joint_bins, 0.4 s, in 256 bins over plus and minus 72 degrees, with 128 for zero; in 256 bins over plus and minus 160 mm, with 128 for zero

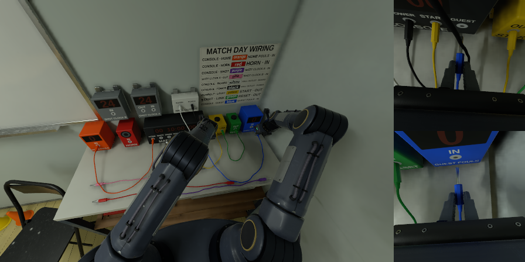R joints 26 43 -10 74 8 32 -41, 589 -492 67, 42 0 -91, 0 -100 0, 13. L joints -55 74 -35 66 4 38 39, 584 -137 76, 42 1 -91, 1 -100 -1, 13. Torso joints 571. Base. Camera 53 -16 726, 68 -11 -72, -16 -99 0

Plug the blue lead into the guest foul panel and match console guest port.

128 129 128 127 128 128 128 1 129 130 128 126 128 127 128 1 128 128 128 128
